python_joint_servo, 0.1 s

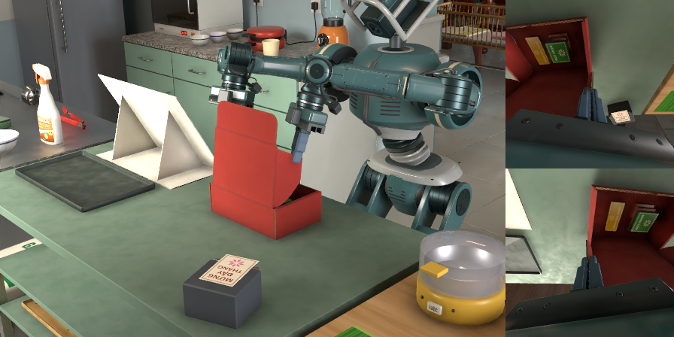R joints 101 35 -82 89 -94 91 37, 553 -146 198, 32 6 -95, -29 96 -4, 2. L joints 108 30 -92 87 -88 85 39, 555 110 198, 32 -6 -95, 31 95 4, 2. Torso joints 345. Base. Camera 1693 1220 777, -63 -69 -36, -73 68 -3
right.servo_j([1.767, 0.604, -1.423, 1.560, -1.645, 1.594, 0.653])
right.gripper.move(0.002)
left.servo_j([1.892, 0.516, -1.605, 1.516, -1.538, 1.480, 0.683])
left.gripper.move(0.002)
torso.move(0.345)
base.move(0.000, 0.000, 0.000)

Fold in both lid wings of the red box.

right.servo_j([1.763, 0.630, -1.452, 1.752, -1.782, 1.565, 1.059])
right.gripper.move(0.000)
left.servo_j([1.907, 0.532, -1.645, 1.694, -1.676, 1.437, 1.092])
left.gripper.move(0.000)
